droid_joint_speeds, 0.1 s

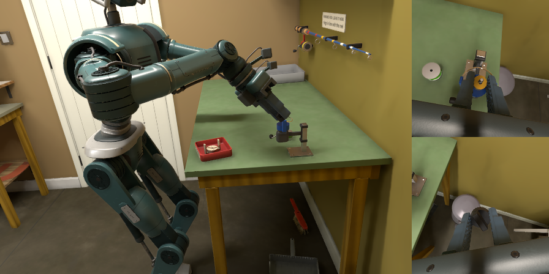R joints 90 61 -87 118 -126 71 -155, 537 -252 224, 67 -1 -75, 46 -79 42, 28. L joints 74 5 -82 88 -148 90 82, 557 -45 152, 67 4 -74, 6 -100 0, 20. Torso joints 412. Base. Camera 483 -991 503, -18 90 -41, 98 15 -10

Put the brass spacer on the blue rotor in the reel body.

[-0.01, 0.00, 0.00, 0.00, -0.01, -0.01, 0.00, 0.80, 0.04, 0.02, -0.24, -0.04, 0.04, -0.17, 0.17, 0.88, 0.004, 0.000, 0.000, 0.00]
